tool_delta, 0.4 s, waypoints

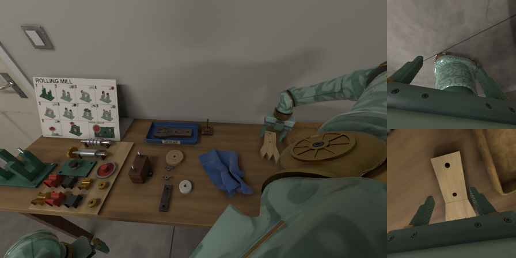R 380 505 511, 0 100 0, 92 0 -38, 72. L -321 594 48, 0 100 0, 70 0 72, 110. Base. Head -46 42. Camera 1373, 0 67 74, 100 0 0

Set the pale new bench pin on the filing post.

R513506503500500499500 L500500500
